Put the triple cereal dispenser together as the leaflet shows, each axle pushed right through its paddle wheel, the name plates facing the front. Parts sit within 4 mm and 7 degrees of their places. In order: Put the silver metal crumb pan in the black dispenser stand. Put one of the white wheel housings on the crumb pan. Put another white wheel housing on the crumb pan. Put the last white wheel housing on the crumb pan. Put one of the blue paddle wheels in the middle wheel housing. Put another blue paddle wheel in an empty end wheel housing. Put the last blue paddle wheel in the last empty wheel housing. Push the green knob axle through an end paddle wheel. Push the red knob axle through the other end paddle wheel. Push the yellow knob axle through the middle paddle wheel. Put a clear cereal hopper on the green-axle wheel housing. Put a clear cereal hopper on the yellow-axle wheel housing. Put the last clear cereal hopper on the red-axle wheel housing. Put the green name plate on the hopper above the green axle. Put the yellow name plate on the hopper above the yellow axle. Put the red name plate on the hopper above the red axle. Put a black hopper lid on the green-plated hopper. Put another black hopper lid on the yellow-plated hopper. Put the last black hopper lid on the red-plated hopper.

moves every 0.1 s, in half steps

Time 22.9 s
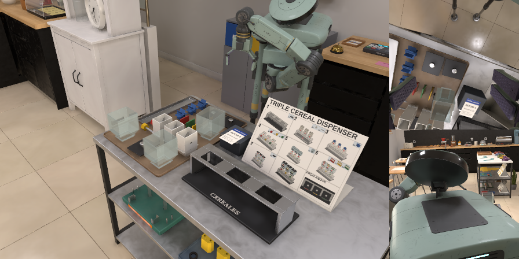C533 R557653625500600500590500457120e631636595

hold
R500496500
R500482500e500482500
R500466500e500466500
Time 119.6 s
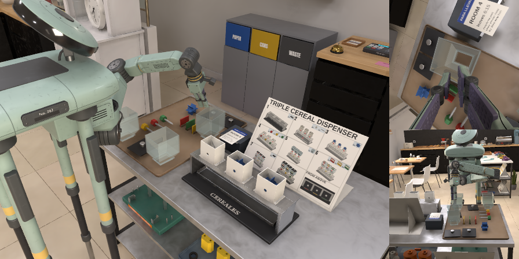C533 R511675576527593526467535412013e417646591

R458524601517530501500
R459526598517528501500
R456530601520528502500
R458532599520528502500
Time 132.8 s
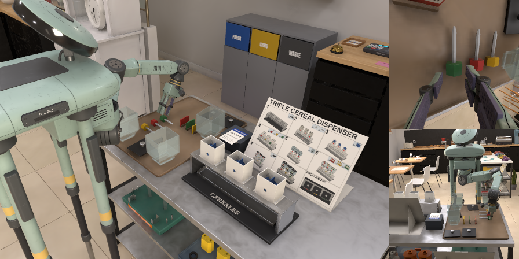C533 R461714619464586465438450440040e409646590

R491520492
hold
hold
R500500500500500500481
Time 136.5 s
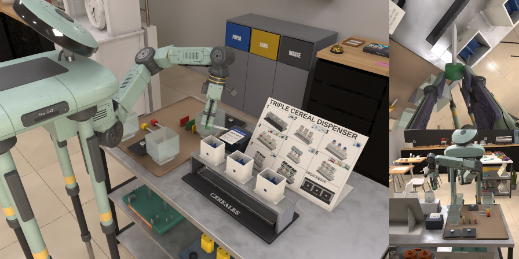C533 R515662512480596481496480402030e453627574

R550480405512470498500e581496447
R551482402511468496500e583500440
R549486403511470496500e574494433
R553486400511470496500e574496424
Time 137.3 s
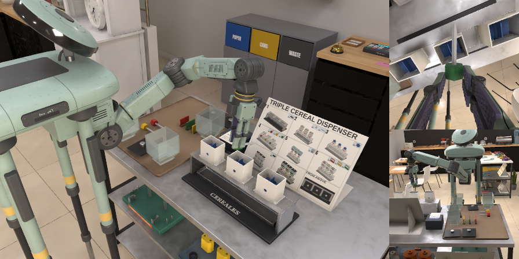C533 R538656469491599491540496409030e486625541

R551508402509470495500e540492400
R550516405508470493500
R551530407508468491500
R548540416508470491500
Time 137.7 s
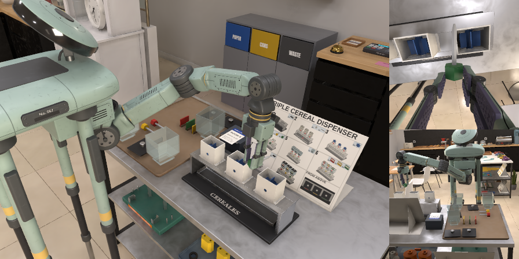C533 R549661448496600497560500420030e494624519

R539544434506474494500
R530540452504480494500
R515524476503490495500
hold
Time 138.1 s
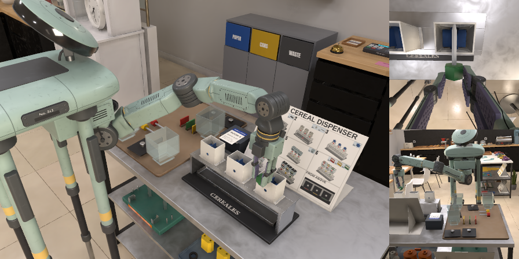C533 R554667439500600500569500428030e497627506

hold
hold
hold
hold
R485502486
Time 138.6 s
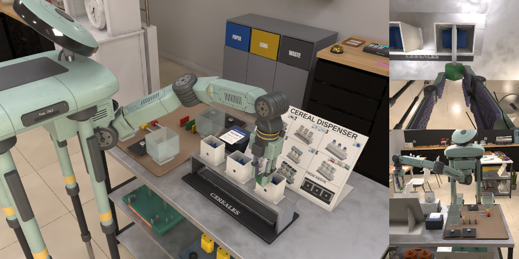C533 R554667439500600499569500428030e497627507

R469506470
R457508460500502500500
R454512457e506510494
R463528466e514528497
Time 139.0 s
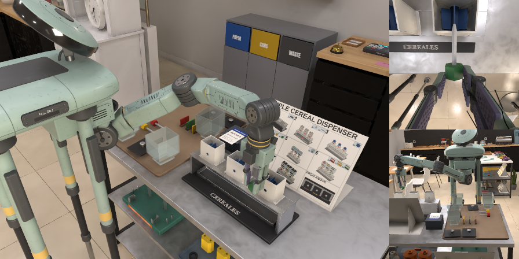C533 R545669431500600499569499427030e497627506

R475546477e514530504
R487556487
R497554497
R508540506
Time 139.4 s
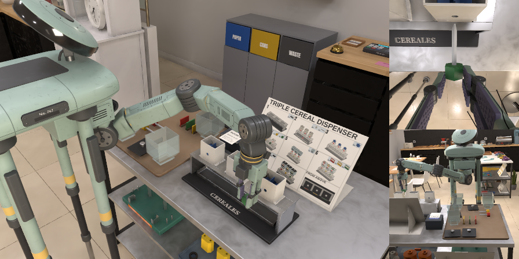C533 R542680428500600499569499427030e499633507

R516524516
R519510519
R519502519
R521500518
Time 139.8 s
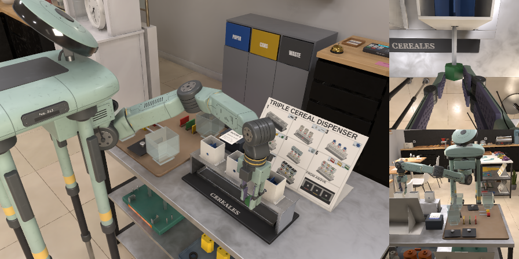C533 R546683432500600499569499427030e500635509

R522500520
R525500523
R528500526
R528500526
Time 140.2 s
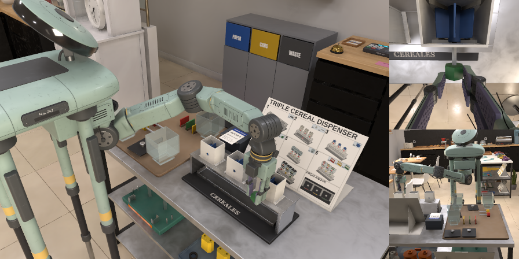C533 R551683437500600499569499427030e500636511

R528500526
R524502521503500497500
R518504517504500494500
hold
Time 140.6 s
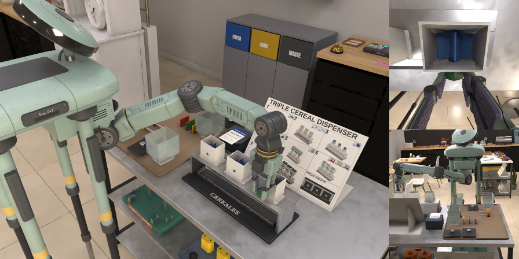C533 R556684441502600501569499427030e500636512

R503500503
hold
hold
R501500502500500500513
hold
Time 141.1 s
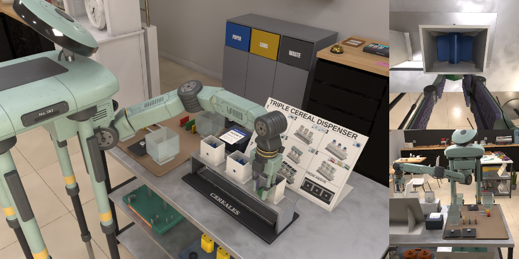C533 R556684442502600501568499427031e500636512

hold
hold
hold
hold
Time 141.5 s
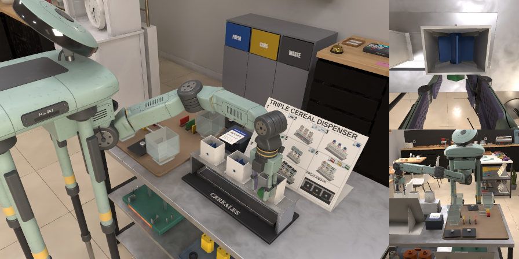C533 R556684442502600501568499427043e500636512

hold
hold
R496476495
R492450490499500503500
R487428487497500503500
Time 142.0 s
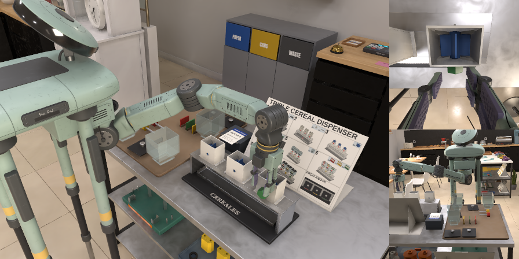C533 R555676441501600500569500427043e500634510

R489424493
R487440513499506503500
R482458534497512503497
R475478563495518504500
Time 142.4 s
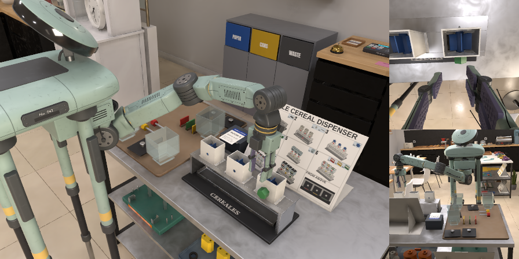C533 R552665445499600498564499423041e497629511

R465490584494524506500
R460498594492528507500
R461500589492528507500
R465500577494524506500
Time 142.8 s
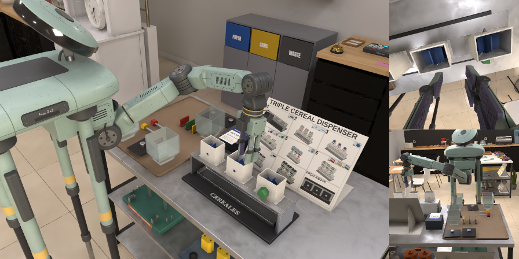C533 R543664464495600493548496412040e492629533

R474500560495520504500
R486502532497512503500
R495502510
hold
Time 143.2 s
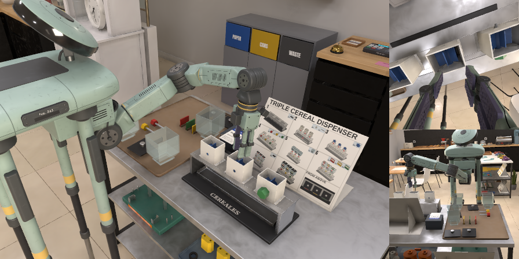C533 R541664470492599491541495409040e489630541

hold
hold
B500503500
R500500500 B500509500
B500515500
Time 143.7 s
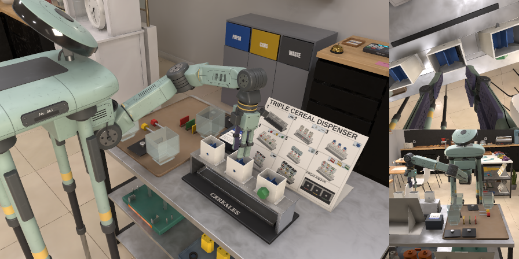C533 R540664471492599492541496409040e488630542

B500520499
B500525499
B500530499
B501534499
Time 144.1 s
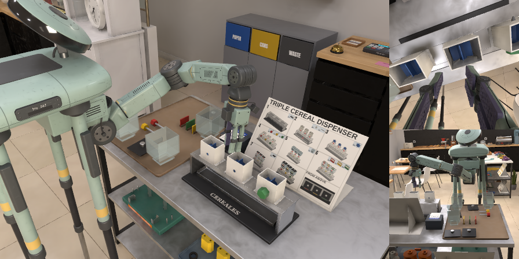C533 R532664478492599492541496409040e481630549

B501537499
B500538499
B500540498
B500541498
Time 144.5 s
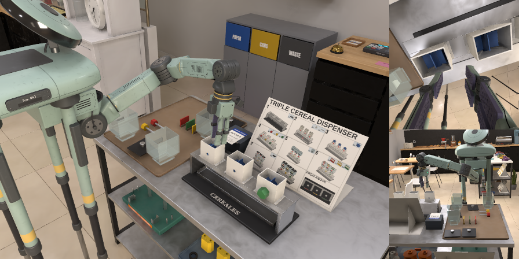C533 R521664489492599492541496409040e470630560

B500542499
B501541499
B501539499
B500536499
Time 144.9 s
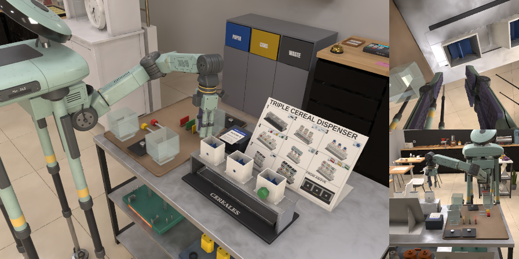C533 R508664502492599492541495409040e457630573

B500533499
B500528499
B500523499
B500519499
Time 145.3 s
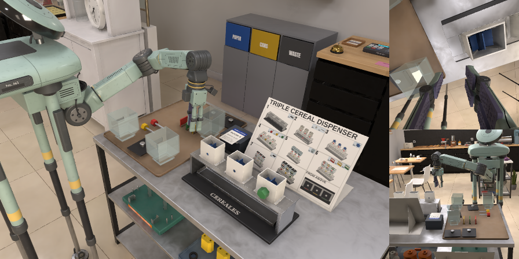C533 R499664510492599492540495409040e449630582

B500513499
B500507500
hold
hold
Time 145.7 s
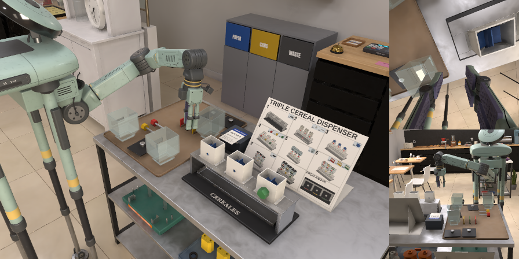C533 R497664513492599492540495409040e446630584

hold
hold
hold
R489500525498508501500
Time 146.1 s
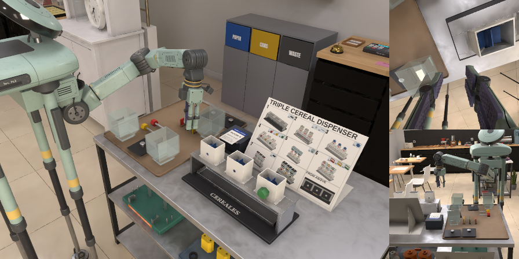C533 R497664513492599492540495408040e446630584

R479502551494516502500
R469504578491524503500
R464506593489528504500
R460508600489530504500
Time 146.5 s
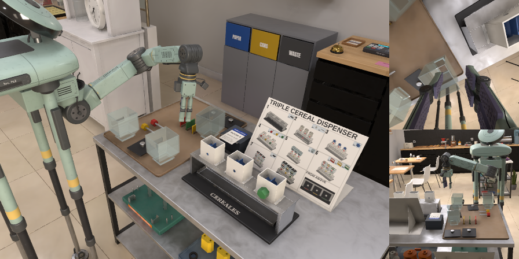C533 R490665531488598486522489403040e440635598

R459510603489532504500e446526577
R458512601489532504500e438518572
R458514601489532504500e431508565
R458516601489530504500e427504559
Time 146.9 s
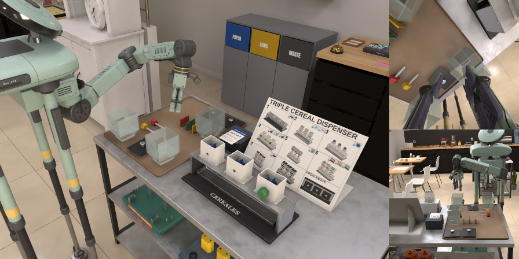C533 R480668553483597481499481402040e426639615

R460518600489530504500e424498551
R458524601486532503500e421500548
R459526598485530501500e425500540
R459530598485530501500e427504535
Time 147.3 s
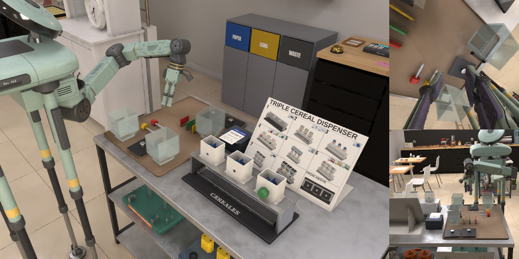C533 R471673574477594476477470407040e409640625

R463532595485530501500e435502526
R464540593485528501500e440504522
R463546591487528500500e445504519
R464554586485528499500e450504515
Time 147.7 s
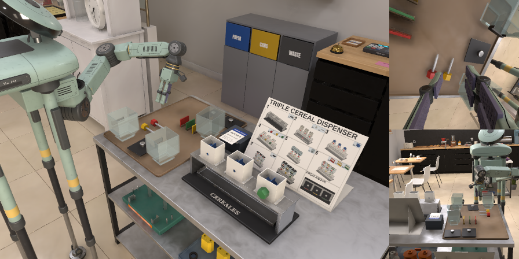C533 R463682594471591471458460418040e395641631

R467562583485530499500e458510512
R472572573484528497500e470514510
R475578563484526497500e479524511
R480572547487524498500e488520508
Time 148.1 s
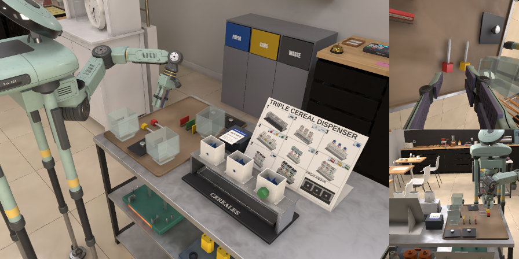C533 R457698610466587465443451434040e388645633

R488558532490518497500e495510504
R494532515495510497500
hold
R500500500
hold
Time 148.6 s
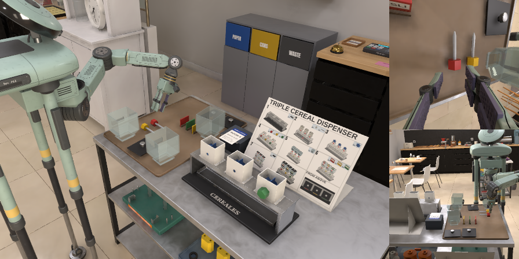C533 R455704612464587465438450440040e387646634

R500502500
R492514494
R483530489
R478540486
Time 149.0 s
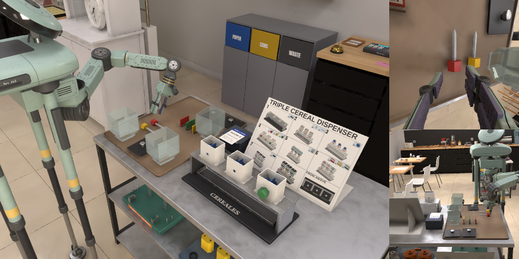C533 R453708611465587465438450440040e385648635

R478544484503500501500
R482538485
R487532487
R491520492
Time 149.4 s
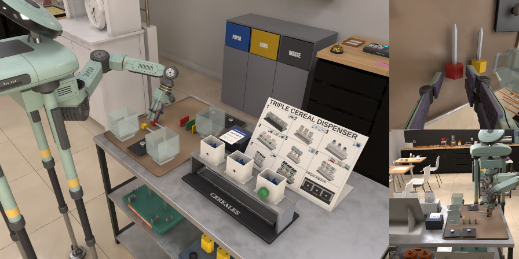C533 R449716608464587466438450439040e382651636

hold
hold
R500500500500500500481
R500500500
hold
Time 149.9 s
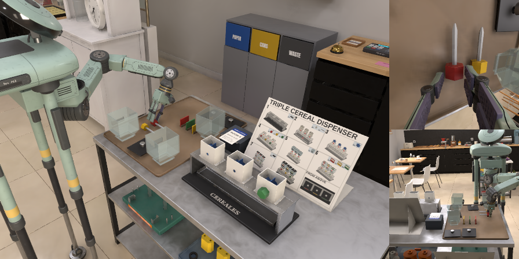C533 R449717608464587466438450439034e382651636

hold
hold
hold
hold
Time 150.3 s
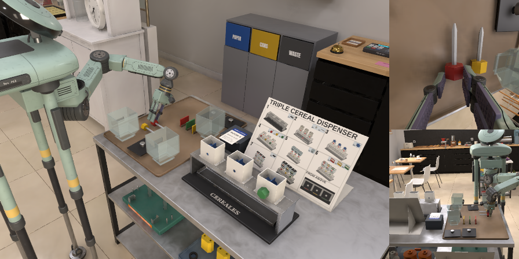C533 R449717608464587466438450439030e382651636

hold
R504478492500496500500
R508456485503492501500
R518442464509486501500
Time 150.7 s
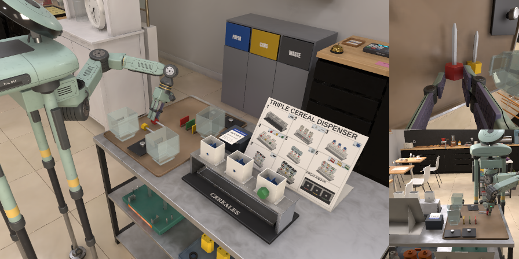C533 R450712606465587466440451437030e382649635

R529438442515478501500
R535440429518474502500
R538442424516472503500
R538446419516472503500e542466480
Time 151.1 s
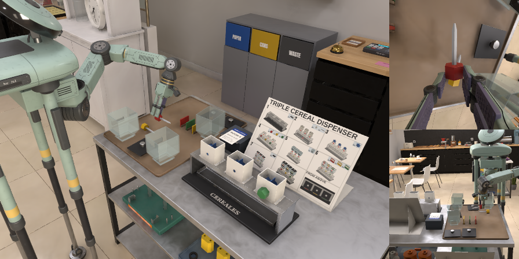C533 R457699592469591471454459421030e388637631

R539446417515470501500e547488484
R540450419515470501500e552496485
R541452416515470501500e559500482
R541456416515470499500e564502478
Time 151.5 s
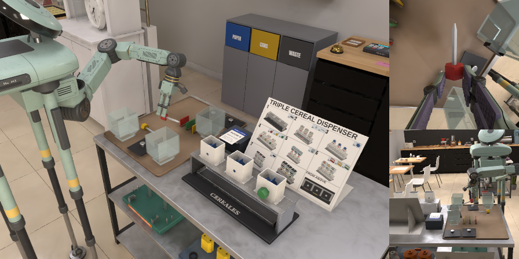C533 R466688574474594476473469409030e400634627

R543456416513470500500e566492469
R542456412513470500500e569488462
R542458412515470499500e569486455
R543462414514468497500e571492453
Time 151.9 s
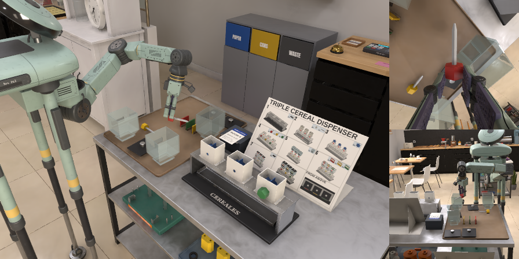C533 R476678554479596481495480402030e416632618

R543462414512468498500e566488446
R544464411511468496500e570490438
R543466409511470496500e565486431
R543468409511470496500e566492427
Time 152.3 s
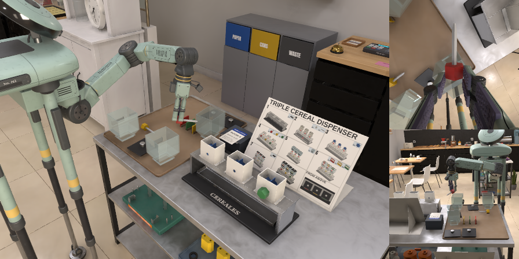C533 R485670535485598486518489402030e431630605

R545470409511468496500e559486419
R546476411511468494500e554488416
R547478408511468494500e552494411
R545484409511468494500e544490405
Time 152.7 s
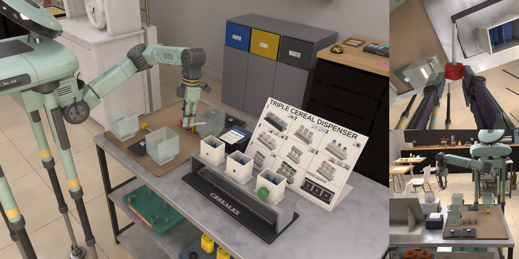C533 R495664515490599492541497409030e444628586

R544490407510468492500e534486402
R546500406509468490500
R543512414508470491500
R535524429506474494500
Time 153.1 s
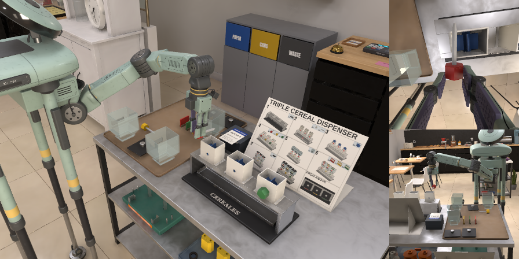C533 R505664495496600498561501421030e451626564

R526528451504482494500
R515518476503490495500
hold
hold
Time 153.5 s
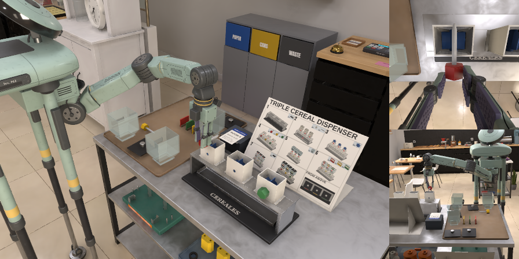C533 R508668488499600500568501427030e453627556

hold
R482502485
R464504470
R452506459500500500500e507512496
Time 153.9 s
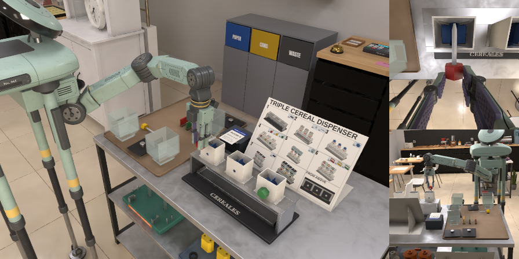C533 R505668485499600500568500427030e452626556

R452512457499500503500e511522496
R461528465
R473542475
R485554488
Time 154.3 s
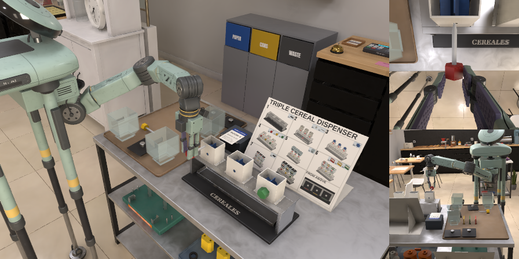C533 R496674478499600500568501427030e454630556

R495558497
R506544506
R515524514
R521510518
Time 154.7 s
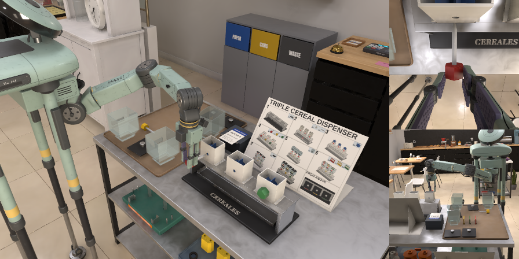C533 R497683479498600499568501427030e456634558

R521502518
R519500519
R519500519
R525500523
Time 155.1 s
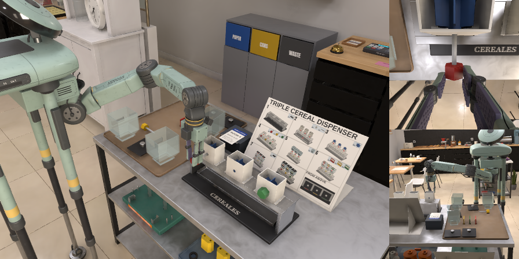C533 R501683483498600499568501427030e456635560

R528500526
R531500528
R528502526
R524502521501500497500
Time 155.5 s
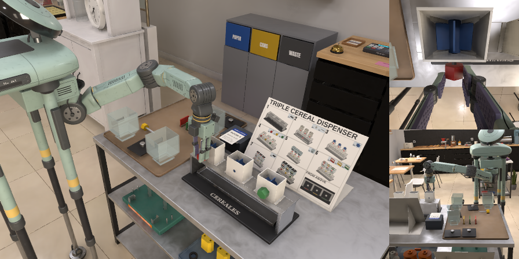C533 R508683488498600499568501427030e456636561

R518504517503500495500
R510502509
hold
hold
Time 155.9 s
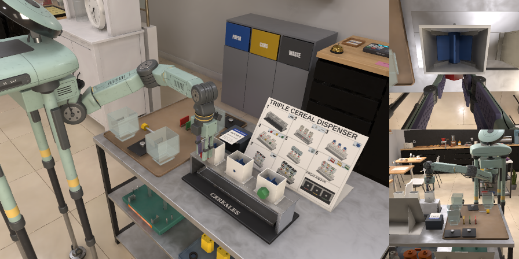C533 R510684491500600500568500427030e456636562

R500500500500500500513
hold
hold
R500500500
